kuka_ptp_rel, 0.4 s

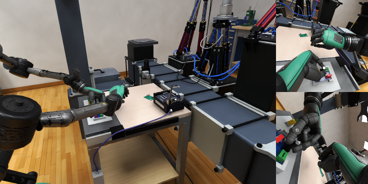R joints 69 18 -86 60 -8 22 43, 632 98 814, 53 51 -68, -3 81 58, 3, tips 15 38 124, 21 56 125, 4 56 125, -12 56 122, -28 59 110. L joints 29 47 -44 106 49 -32 65, 517 72 793, 2 -76 -65, -99 -9 8, 1, tips 15 -35 124, 16 -58 125, 7 -45 62, -10 -43 56, -22 -42 51. Torso joints 224. Base. Camera 467 -696 1221, 27 87 -42, 95 -31 -3

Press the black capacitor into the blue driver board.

R: PTP_REL {A1 -0.05, A2 0.03, A3 0.03, A4 0.03, A5 0.00, A6 0.00, A7 -0.04}
R: GRIP(2.8)
L: PTP_REL {A1 0.03, A2 -0.10, A3 0.04, A4 0.07, A5 -0.15, A6 -0.16, A7 0.12}
L: GRIP(4.7)
L: SET_thumb({thumb_x 0.1, thumb_y 6.7, thumb_z 1.2})
L: SET_index({index_x -1.3, index_y -7.0, index_z 0.7})
